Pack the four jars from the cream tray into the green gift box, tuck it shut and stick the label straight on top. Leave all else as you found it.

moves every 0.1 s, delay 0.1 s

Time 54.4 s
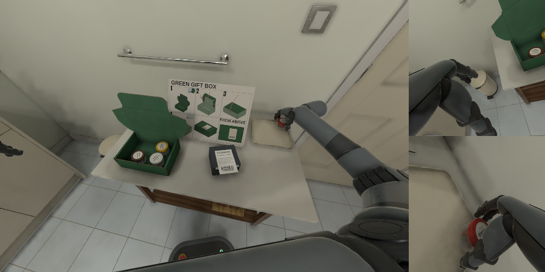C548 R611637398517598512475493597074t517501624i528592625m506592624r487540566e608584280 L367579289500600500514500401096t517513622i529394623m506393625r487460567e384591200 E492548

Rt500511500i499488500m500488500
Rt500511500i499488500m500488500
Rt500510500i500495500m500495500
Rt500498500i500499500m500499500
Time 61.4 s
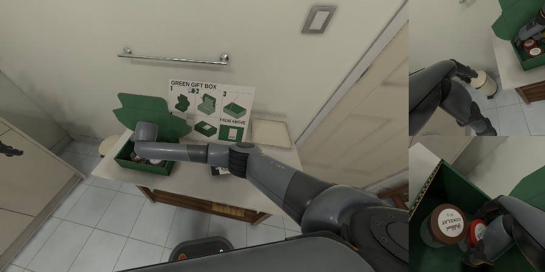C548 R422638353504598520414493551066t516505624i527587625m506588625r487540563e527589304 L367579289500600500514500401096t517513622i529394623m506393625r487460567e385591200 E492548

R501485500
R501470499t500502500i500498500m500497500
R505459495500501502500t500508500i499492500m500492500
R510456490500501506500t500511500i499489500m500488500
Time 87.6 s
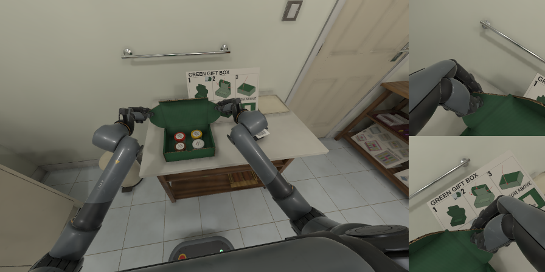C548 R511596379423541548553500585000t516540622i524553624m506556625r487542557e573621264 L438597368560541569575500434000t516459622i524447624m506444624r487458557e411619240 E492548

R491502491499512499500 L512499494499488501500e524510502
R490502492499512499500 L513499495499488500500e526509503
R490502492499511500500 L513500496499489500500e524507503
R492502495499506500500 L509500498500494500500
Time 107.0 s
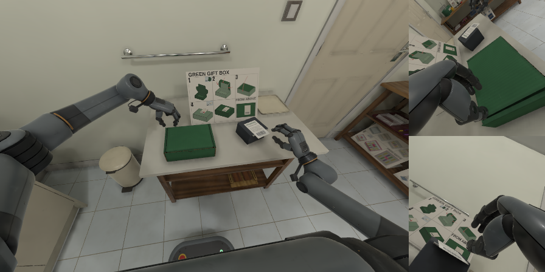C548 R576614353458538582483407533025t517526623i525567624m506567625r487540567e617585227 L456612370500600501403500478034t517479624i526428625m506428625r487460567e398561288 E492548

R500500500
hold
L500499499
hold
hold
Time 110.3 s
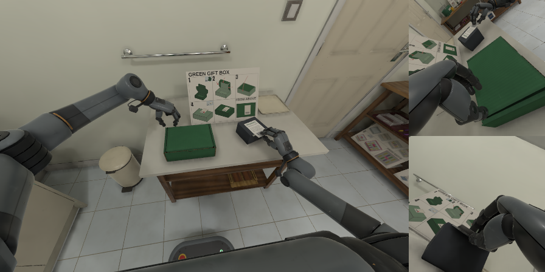C548 R570625363458538582483407533000t517539623i524554624m506553625r487540564e613595237 L456612369500600501403500478034t517479624i526428625m506428625r487460567e398561287 E492548

R503484495i500498499m500495498r500500497
R503480493t501505498i500497499r500500497
R504475490r500500497
R506469487m500497499r500501498
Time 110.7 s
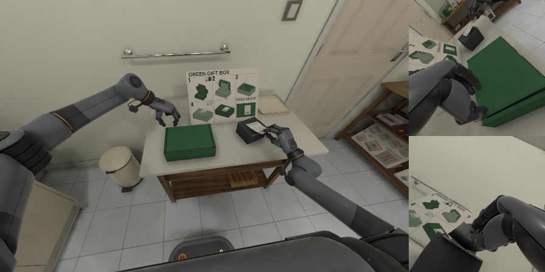C548 R571616360458538582483407534000t517539623i524554624m506551624r487540560e615591233 L456612369500600500403500478034t517479624i526428625m506428625r487460567e398561288 E492548

R507466486
R507468486e507479484
R504480492r500501499e505485491
R501494498e502495498
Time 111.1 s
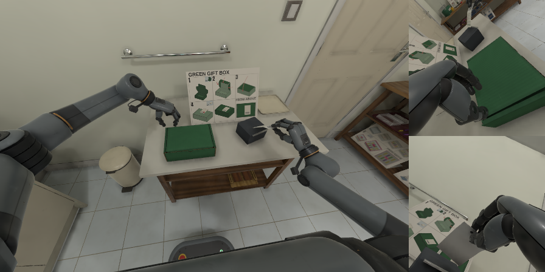C548 R574604355458538582483407534000t517539623i524554624m506551625r487541559e617583226 L456612370500600501403500478034t517479624i526428625m506428625r487460567e398561288 E492548

Re500501501
hold
R498498499499500500500
R488491496494503499500
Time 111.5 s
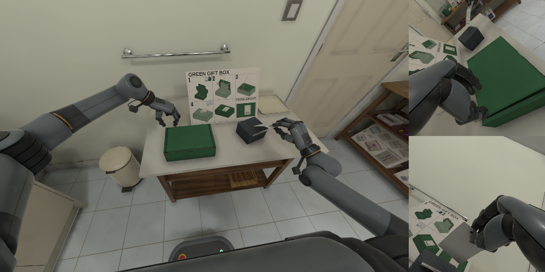C548 R574604355458538582483408534000t517539623i524554624m506551625r487542558e617583225 L456612369500600500403500478034t517479624i526428625m506428625r487460567e398561287 E492548

R476485494487506499500
R470482493485507498500
R470482493487506498500e432571488
R471484495488506498500e438554505
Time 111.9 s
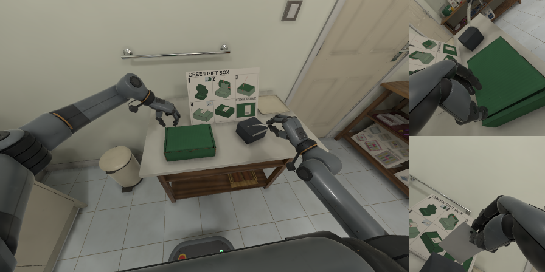C548 R562597352466554577484416552000t517539623i524554624m506551624r487542558e597607217 L456612370500600501403500478034t517479624i526428625m506428625r487460567e398561288 E492548

R471486498488507498500e451538515
R470485500489507498500e485516520
R465484501491507498500e523494527
R457484502493507498500e544481542
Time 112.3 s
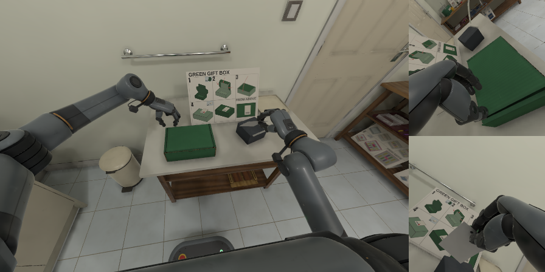C548 R549591351476567570488426567000t517539623i524554624m506551624r487542558e590615226 L456612369500600501403500478034t517479624i526428625m506428625r487460567e398561288 E492548

R453486504495507498500e531487552
R452489505498507498500e499504554
R451493505500506498500
R450498505503505498500
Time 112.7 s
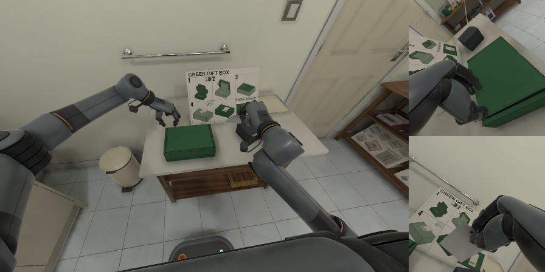C548 R528586353486571569493430571000t517539623i524554624m506551624r487542558e592615248 L456612369500600501403500478034t517479624i526428625m506428625r487460567e398561287 E492548

R451503504506503498500
R452508503508502498500e467513515
R453514502511501499500e472510507
R454519501513500500500e476509500
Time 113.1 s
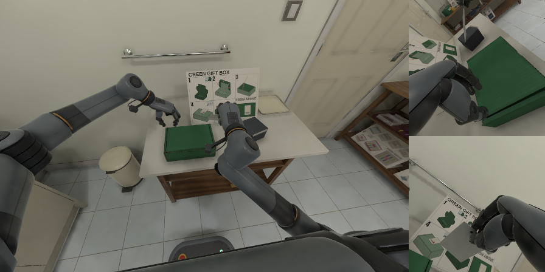C548 R507589355491562578495422562000t517539623i524554624m506551624r487542558e577622255 L456612369500600501403500478034t517479624i526428625m506428625r487460567e398561288 E492548

R456523499515499501500e482506498
R459527498516499501500e489502501
R464531497515498501500e495500507
R470533496514497501500 L500500500
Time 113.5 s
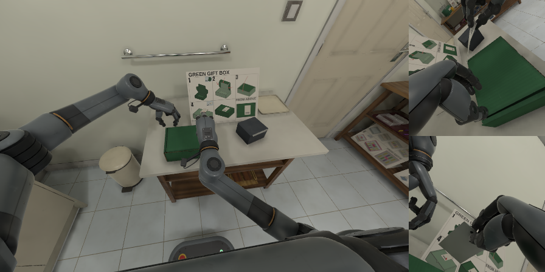C548 R489600354489543590495410543000t517539623i524554624m506551624r487542558e570624257 L456612369500600501403500478034t517479624i526428625m506428625r487460567e398561288 E492548

R481530496510497501500
R492526496503498500500
R499520496496500500500
R501516495492500499500
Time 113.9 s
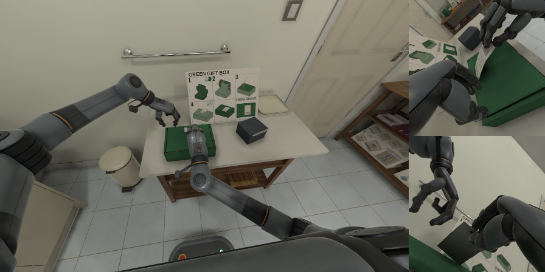C548 R483612352487537592495407537000t517539623i524554624m506551624r487542558e570623258 L456612369500600501403500478034t517479624i526428625m506428625r487460567e398561287 E492548

R501514495490499498500
R501513496490500499500
R501508497492500499500
hold
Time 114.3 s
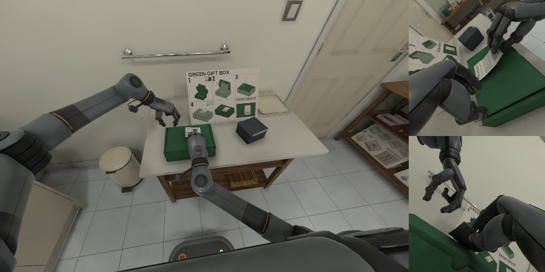C548 R484617350488550586493413549000t517539623i524554624m506551624r487542558e569624253 L456612369500600501403500478034t517479624i526428625m506428625r487460567e398561287 E492548

hold
hold
R500500500
L503500500
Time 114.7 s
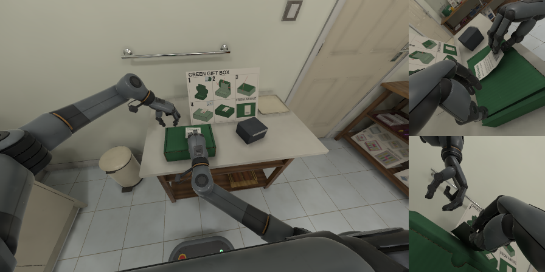C548 R484617350488550586493414550000t517539623i524554624m506551624r487542558e569624253 L456612369500600501403500478034t517479624i526428625m506428625r487460567e398561287 E492548

R502500501500499501500 L516502501
R504500501500498502500 L530504502
L536506502
L535506502
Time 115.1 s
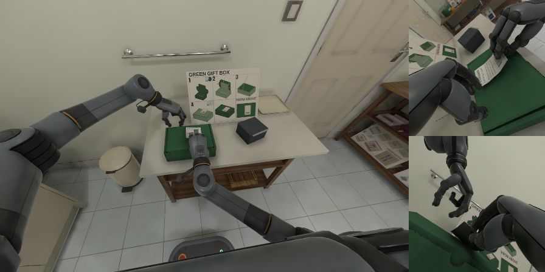C548 R485617350485550585493413550000t517539623i524554624m506551625r487542558e571624253 L466614370500600500403500478034t517479624i526428625m506428625r487460567e403562291 E492548

L534506502500500500500
L532508501
L525512501
L518513502
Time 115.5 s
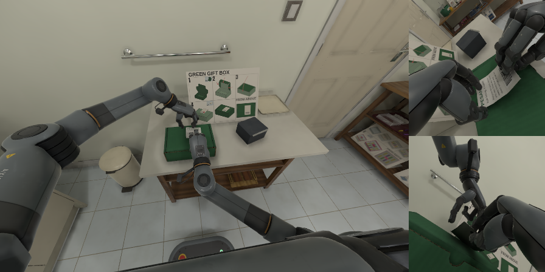C548 R485617350485550585493413550000t517539623i524554624m506551625r487542558e571624253 L480617371500600500403500478034t517479624i526428625m506428625r487460567e411563295 E492548

L509512501
L502511500
L499510499
L500509499
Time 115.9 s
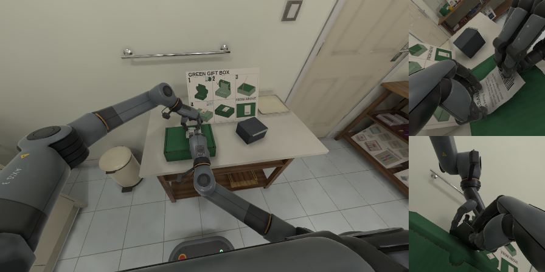C548 R485617350485550585493413550000t517539623i524554624m506551625r487542558e571624253 L482622371500600500403500478034t517479624i526429625m506428625r487460567e413566296 E492548

hold
L499507500i500499500
Lt501499500
hold
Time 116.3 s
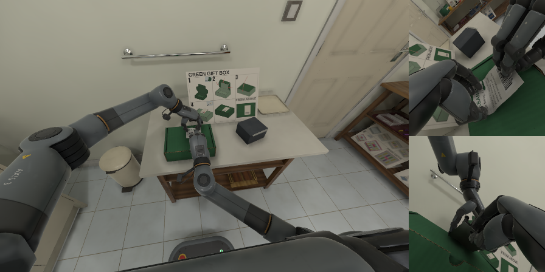C548 R485618351485550585493413550000t517539623i524554624m506551625r487542558e571624253 L482623371500600500403500478034t517479624i526428625m506428624r487460567e413566296 E492548

Rt501504499i500498500m500498499 Li500499500
Rt500501500i500499500m500499500
Rt500499500i500501500m500501500 Li500499500
Rt500499500i500502500m500502500 Lt501498500
R500500500t500498500i500503500m500503500
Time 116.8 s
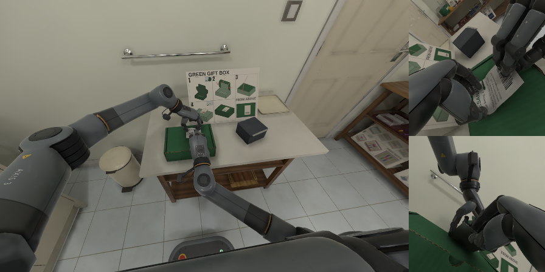C548 R485617350485550585493413549000t517538624i524554624m506552625r487542558e571624253 L482623372500600500403500478034t517479624i526428625m506428624r487460567e413566296 E492548

Rt500498500i500503500m500503500
Rt500494500i501506500m500508500r500499502
Rt500492499i501506500m500509500r500499505
Rt500492499r500499506
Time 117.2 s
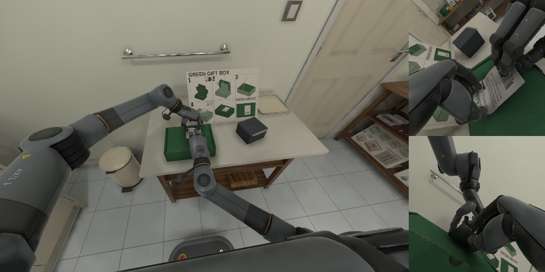C548 R485617350485550585493413549010t517533624i525560624m506558625r487541559e571624253 L482622372500600500402500478034t517479624i526428625m506428624r487460567e413566296 E492548

Rr500499505 Lm500499501
Rt500497500r500500504 Lt500498500
R500500499r500500502
Rt499500500
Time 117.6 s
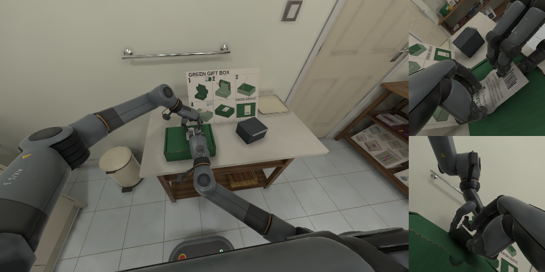C548 R485617350485550585493413549020t517526623i525563624m506563625r487540566e571624253 L482622372500600500403500478034t517479624i526428625m506428624r487460567e413566296 E492548

R500500499t500502500
Rr500500501
R500500499t500503500
R501500498
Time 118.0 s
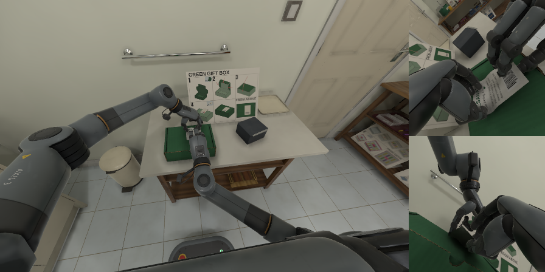C548 R485617350485550585493413549020t517527623i525563624m506563625r487540567e571624253 L482622372500600500403500478034t517479624i526427625m506428625r487460567e413566296 E492548

Rt500502500
R500500498t500502500 Lm500498501
Rt500502500
R500500498
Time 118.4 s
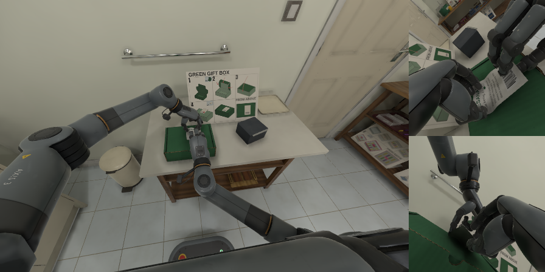C548 R485617349485550585493413549018t517529624i525563624m506563625r487540567e571624253 L482622371500600500403500478034t517478624i526427625m506428625r487460567e413566296 E492548

hold
R500500498
R500500498
R500500498 Lm500497501
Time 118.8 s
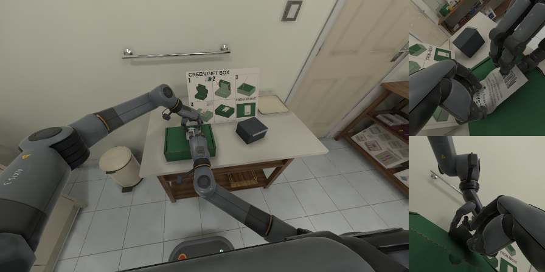C548 R485617349485550585493413549017t517529624i525563624m506563625r487540567e571624252 L482622371500600500403500478034t517478624i526427625m506428625r487460567e413566296 E492548

R501500498 Lt499499500
R501500498
R500500499t500501500
R500501499
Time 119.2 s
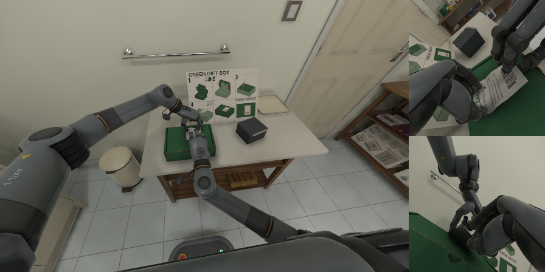C548 R485617348485550585493413549017t517530624i525563624m506563625r487540567e571624252 L482622372500600500403500478034t517478624i526427625m506428625r487460567e413566296 E492548

R500501499
hold
R500500500
R500501499
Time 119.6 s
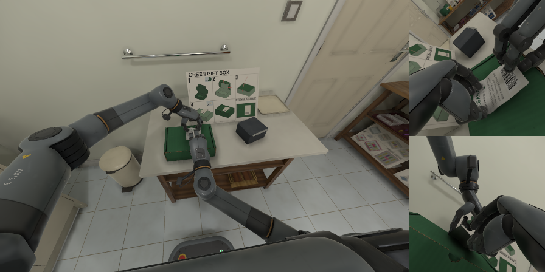C548 R485617347485550585493413549016t517531624i525563624m506563625r487540567e572624251 L482622372500600501403500478034t517478624i526427625m506428625r487460567e413566296 E492548

hold
R501501499
R501500497
R501500495
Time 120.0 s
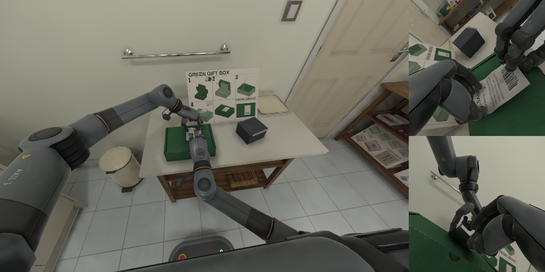C548 R485617346485550585493413550016t517531624i525563624m506563625r487540567e572624250 L482622372500600501403500478034t517478624i526427625m506427625r487460567e413566296 E492548

R501501494
R501501494 Lm500499500
R500500497 Lt500500499
R500500500
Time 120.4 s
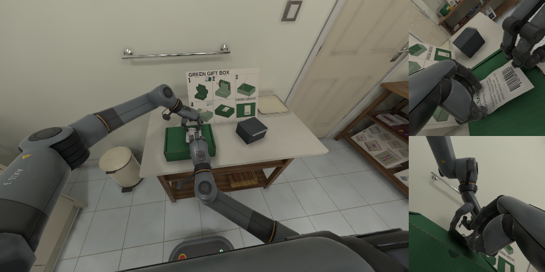C548 R486617344485550585493413550016t517531624i525563624m506563625r487540567e573624249 L482623372500600501403500478034t517478624i526427625m506427624r487460567e413566296 E492548

hold
Lt500499500
Lt500494500i500502500m500502500r500500499
Lt501489499i500505499m500504499r500500497
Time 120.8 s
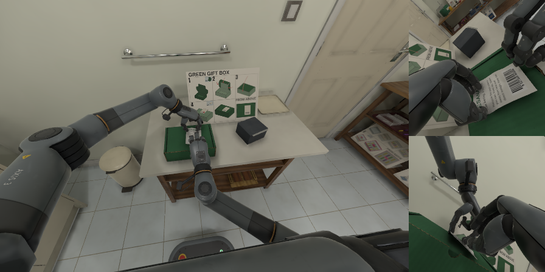C548 R486617344485550585493413550016t517531624i525563624m506563625r487540567e573624249 L482623372500600500403501478034t517479623i526428624m506427624r487460567e413566296 E492548

R500501501 Lt501486498i499506499m500506499
Lt501488498r500500497
Lt501494499i500501500m500502500r500500497
Lt500503501i500498501m500499501r500500497
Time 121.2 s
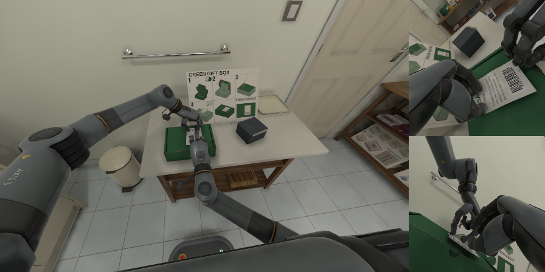C548 R486617343485550585493413550016t517531624i525563624m506563625r487540567e573624249 L482623371500600500403500478017t518467622i525434623m506433623r487460563e413566296 E492548

Lt500506501i500496501m500497501r500500497
Lt499507501r500499498
L499504500500499500500t499507501i500495501m500497501r500499500
L499504501500498500500m500497501r500500502
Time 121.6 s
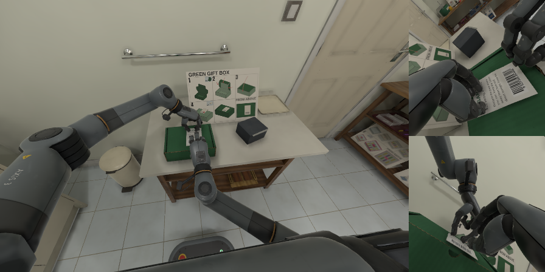C548 R486617344485550585493413550016t517531624i525563624m506563625r487540567e573624249 L482623372500600500403500477022t517471622i525433624m506432623r487459560e413566296 E492548

L498504501500497501500r500500503
L497504501500497501500t500505501r500500503
L496504501499497500500m500498501
L496505501499497500500r500500502
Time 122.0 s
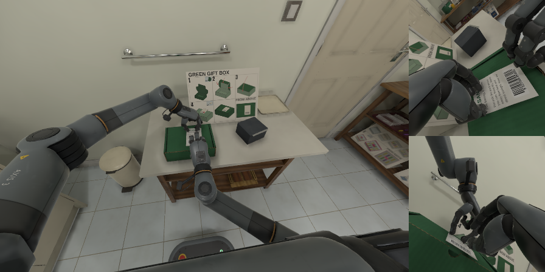C548 R486617344485550585493413550016t517531624i525563624m506563625r487540567e573624249 L482623372500600500404501474028t517475623i526431624m506430624r487459563e412566295 E492548

L496505502500496501500i500498500
L496505501500496501500
L496505501
hold
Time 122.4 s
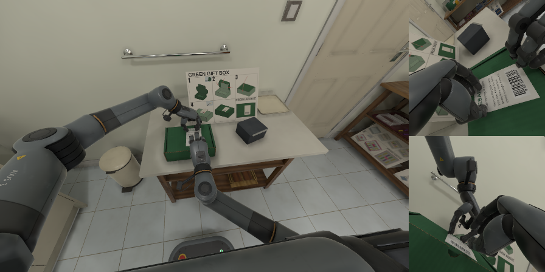C548 R486617344485550585493413550016t517531624i525563624m506563625r487540567e573624249 L481623372501600500405501469030t517475623i526429624m506429624r487459564e410566295 E492548

Lr500500501
hold
Rt500499500i500501500
R507497498t500494500i501506500m500506500 L499505498500501501500
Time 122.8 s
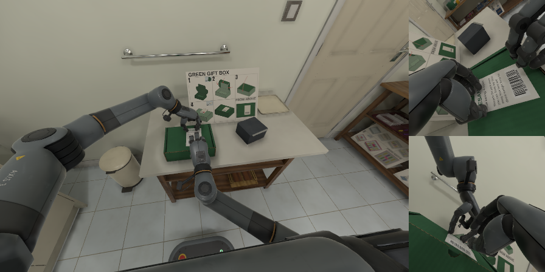C548 R486617344485550585493413550016t517531624i525563624m506563625r487540567e573624249 L481623372501600500405501469030t518475623i526429624m506429624r487459565e410566295 E492548

R519491493t500493500i501507500m500507500 L502504495500503501500
R532485495 L504504492499505501500
R542480503 L506503490499506500500
R546478510 L506503487499505500500
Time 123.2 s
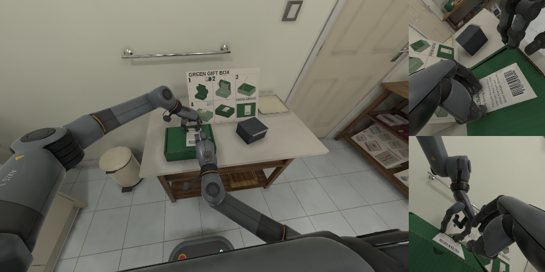C548 R496612342485550585493414550029t517524624i526569624m506570625r487540567e584620244 L482623370500600501403500474031t517477623i526429624m506430624r487459565e411566295 E492548

R547479512e536480495 L504503485
R547479512 L502503484
R546478512 L501503483500501500500
R534484509501500500500 L502503483
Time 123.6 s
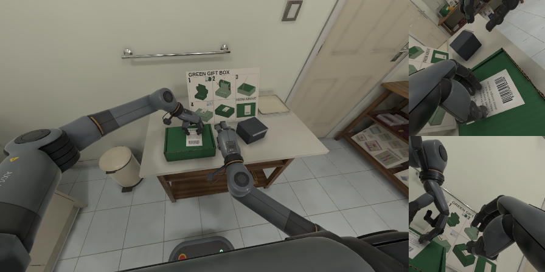C548 R517603347485551585493414550030t517524624i526570624m506570625r487540567e598611241 L484623364500600501403500477031t517477623i526429624m506430624r487459565e406565292 E492548

R514493504 L502503483
L501503483
R499500501 L501503483
R500500500 L501502483
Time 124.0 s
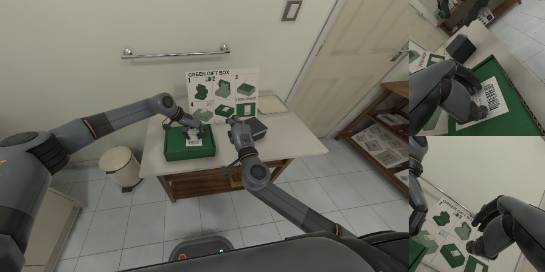C548 R523600349485550585493413549030t517524624i526570624m506570625r487540567e601609240 L485623357500600501403501477031t517477623i526429624m506430624r487459565e402565290 E492548

L502502483
L501496487
L499486493
L488477497t500501500m500499500r500501501
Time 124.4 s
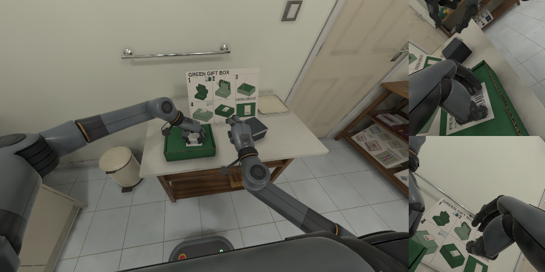C548 R523600349485550585493413549030t517524624i526570624m506570625r487540567e601609240 L486622351500600501403500478032t517477623i526429624m506429625r487459565e399562288 E492548

R500500500 L474475497
L463475495
L459477494
L458477494
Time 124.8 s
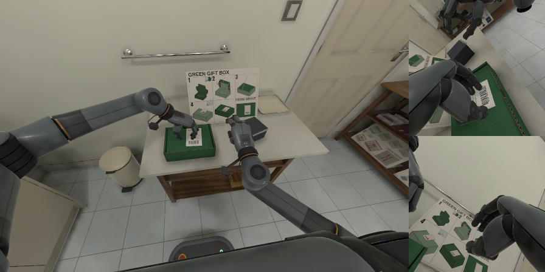C548 R523600349485550585493413549030t517524624i526570624m506570625r487540567e601609240 L474611349500600501403500478033t517478623i526429624m506428625r487460566e390557281 E492548

L458477494
L469483496
L487493498
L498499500
